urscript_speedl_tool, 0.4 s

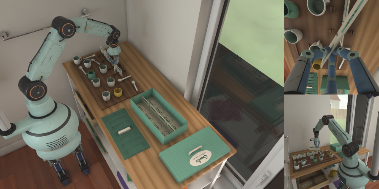R -206 1115 1352, -5 100 2, 99 5 9, 1, tips 0 -11 146, 6 4 146, -6 5 145. Base. Camera 1274, 0 73 68, 100 0 0

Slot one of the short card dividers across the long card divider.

speedl(in_tool([-0.245, 0.132, -0.016, 0.00, 0.05, 0.57]), a=5)
rq_move(255)
set_thumb([0.000, 0.000, 0.000])
set_index([0.000, 0.000, 0.000])
set_middle([0.000, 0.000, 0.000])
set_base([0.000, 0.000, 0.000])
